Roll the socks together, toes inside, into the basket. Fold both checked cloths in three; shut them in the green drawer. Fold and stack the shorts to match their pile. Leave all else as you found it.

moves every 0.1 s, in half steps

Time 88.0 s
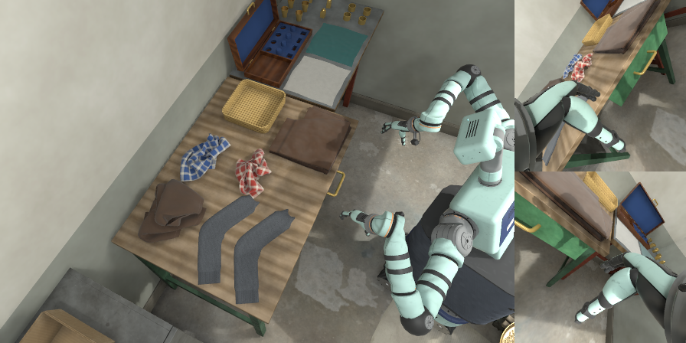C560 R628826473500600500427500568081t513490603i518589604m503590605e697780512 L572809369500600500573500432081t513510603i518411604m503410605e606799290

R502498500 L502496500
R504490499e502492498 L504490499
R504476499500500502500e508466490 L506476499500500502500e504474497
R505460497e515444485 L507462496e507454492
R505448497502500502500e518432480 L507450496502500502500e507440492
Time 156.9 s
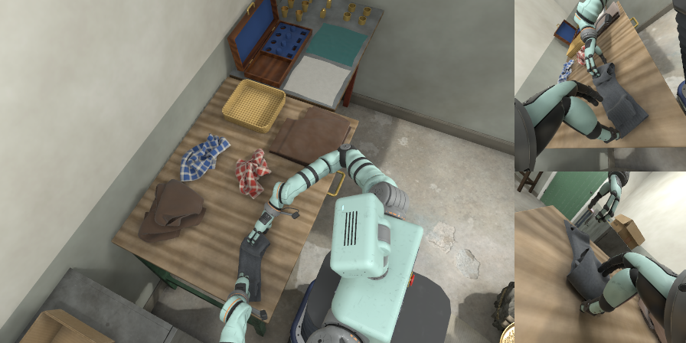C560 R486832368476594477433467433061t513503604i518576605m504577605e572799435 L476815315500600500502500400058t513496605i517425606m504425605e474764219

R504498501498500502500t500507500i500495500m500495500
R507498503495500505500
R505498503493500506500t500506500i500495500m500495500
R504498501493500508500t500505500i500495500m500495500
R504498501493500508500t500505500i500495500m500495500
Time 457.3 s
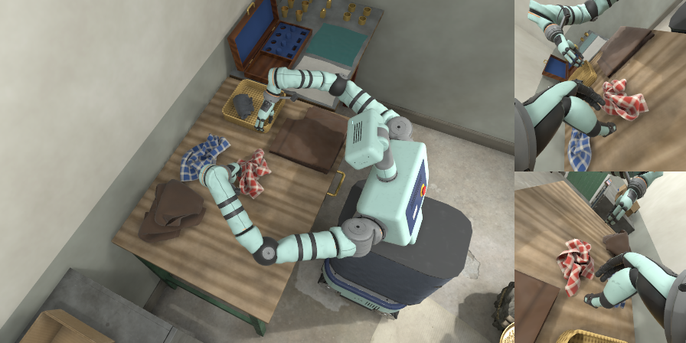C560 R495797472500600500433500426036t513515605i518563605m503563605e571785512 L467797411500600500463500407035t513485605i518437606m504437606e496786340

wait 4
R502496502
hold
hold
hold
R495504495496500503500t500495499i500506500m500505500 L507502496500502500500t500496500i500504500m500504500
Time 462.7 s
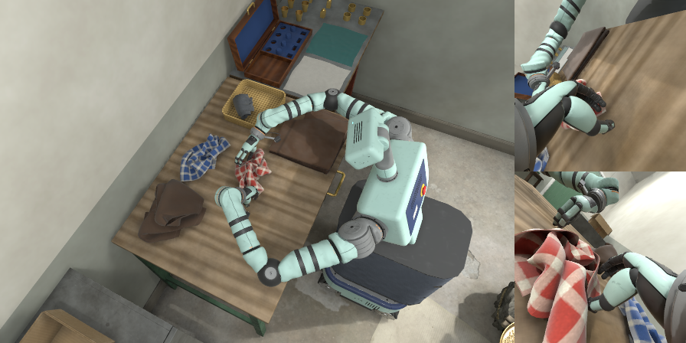C560 R471831451467587463443450435050t512508604i518571605m503570605e567803508 L479831405500600500440500420027t513480604i518441605m504441605e499805328

R494496481
R498496490
hold
hold
R507498505t500503500i500496500m500497500
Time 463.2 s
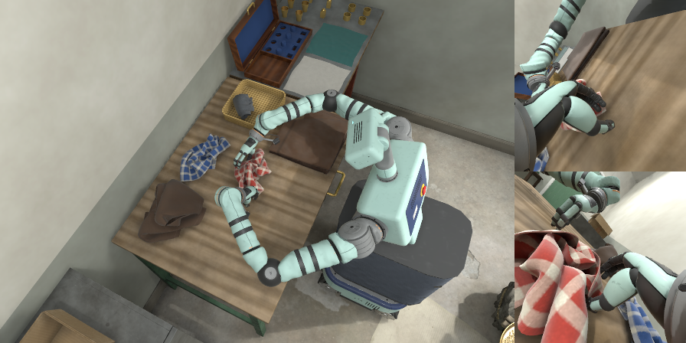C560 R470831449467587463442450435050t512508604i518571605m503570605e565802506 L479831405500600500440500420027t513480604i518441605m504441605e499805328

R509500506t500506500i500494500m500495500
R509498506
R507496505t500505500i500495500m500495500
R507496503t500504500i500495500m500495500
R507496503t500504500m500495500
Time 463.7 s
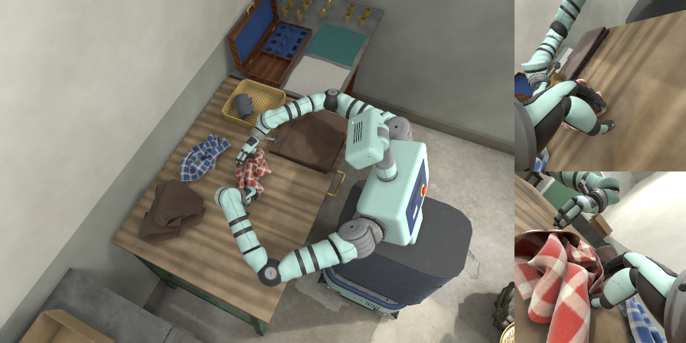C560 R471831451467587463442450435035t513515604i518562605m503563605e566803508 L479831405500600500440500420027t513480604i518441605m504441605e499805328

R507494503t500504500i500496500m500495500
R505494503t500504500i500496500m500495500
R505494505t500504500m500495500
R507496505t500504500i500496500m500495500
R507496503t500504500i500496500m500495500
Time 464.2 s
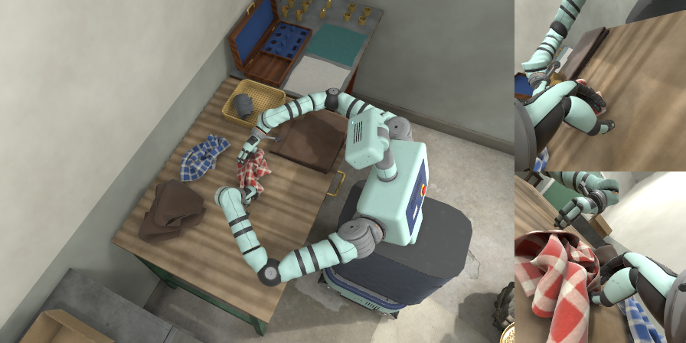C560 R472831452467587463442450435023t513520604i518557605m503555605e567803509 L479831405500600500440500420027t513480604i518441605m504441605e499805328

R507496503t500504500m500495500
R507496503t500504500i500496500m500495500
R507494503t500504500i500496500m500495500
R505494503t500504500m500495500
R505494503t500505500i500496500m500495500
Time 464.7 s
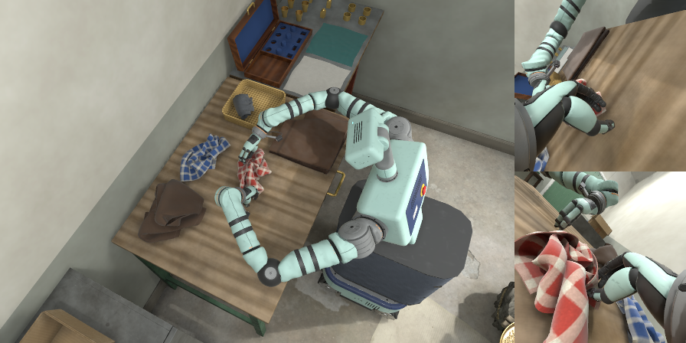C560 R473831453467587463442450435011t513526605i518551605m503548605e568802509 L479831405500600500440500420027t513480604i518441605m504441605e499805328

Rt500505500i500496500m500495500
R504494501t500505500i500496500m500495500
Rt500505500i500496500m500495500
Rt500505500i500496500m500495500
Rt500505500i500495500m500495500
